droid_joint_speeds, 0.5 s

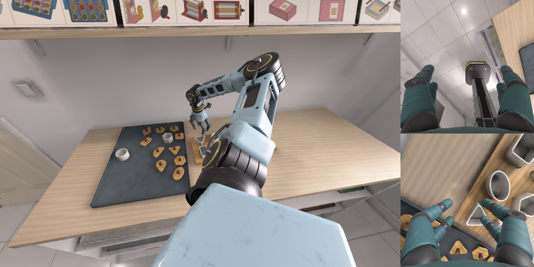R joints 28 115 -59 96 -78 63 13, 275 -633 89, -8 -13 -99, -90 44 1, 49, tips 18 -33 131, 19 32 131, -19 33 131, -19 -33 131. L joints 120 31 -106 70 -66 98 -52, 545 190 312, 0 0 -100, 0 -100 0, 112, tips 19 66 131, 19 -66 131, -19 -66 131, -19 66 131. Torso joints 731. Base. Head -70 42. Camera 81 -80 578, 25 -70 -67, -94 -34 0

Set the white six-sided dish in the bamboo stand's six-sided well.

[0.23, -1.17, 0.78, -0.48, -1.05, 1.10, 0.58, 0.56, 0.000, 0.000, 0.000, 0.000, 0.000, 0.000, 0.000, 0.000, 0.000, 0.000, 0.000, 0.000, 0.00, 0.00, 0.00, 0.00, 0.00, 0.00, 0.00, 0.00, 0.000, 0.000, 0.000, 0.000, 0.000, 0.000, 0.000, 0.000, 0.000, 0.000, 0.000, 0.000, 0.000, 0.000, 0.000, 0.000, 0.00, 0.00]
